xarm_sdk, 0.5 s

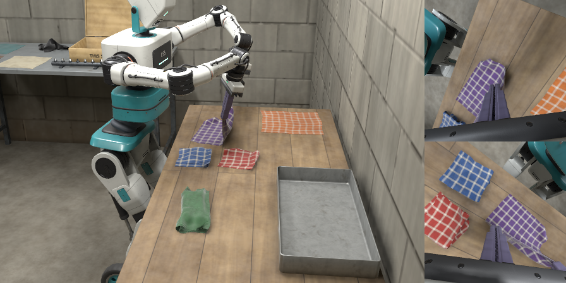R 426 -54 132, -23 7 -97, -55 82 19, 2. L 387 159 132, -20 -15 -97, 67 70 -24, 2. Base. Camera 914 -1910 876, -25 88 -41, 96 28 0
right.set_servo_cartesian([426.0, -54.2, 132.2, 169.0, -8.8, -144.5])
right.set_gripper_position(14)
left.set_servo_cartesian([387.2, 158.9, 132.4, -165.8, -2.5, 135.7])
left.set_gripper_position(14)
base.move(0.0, 0.0, 0.0)

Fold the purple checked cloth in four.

right.set_servo_cartesian([464.6, -48.3, 93.2, 168.9, -9.8, -144.5])
right.set_gripper_position(34)
left.set_servo_cartesian([425.2, 167.2, 93.0, -165.5, -3.1, 135.6])
left.set_gripper_position(0)
